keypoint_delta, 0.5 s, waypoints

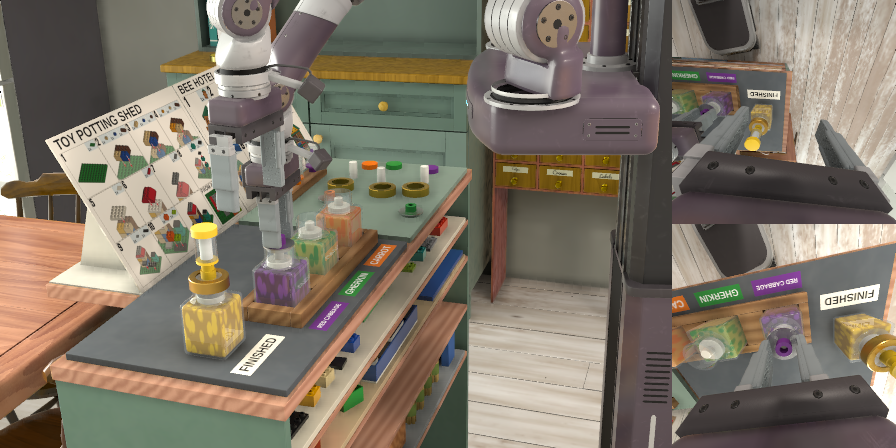R -113 533 1355, 1 100 0, -36 0 -93, 34. L -123 380 1128, -1 100 0, -48 0 -88, 94. Base. Camera 1534, -2 36 93, 100 4 0

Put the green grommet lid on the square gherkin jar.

R525475545503500507498500492 L500500500 B500500500
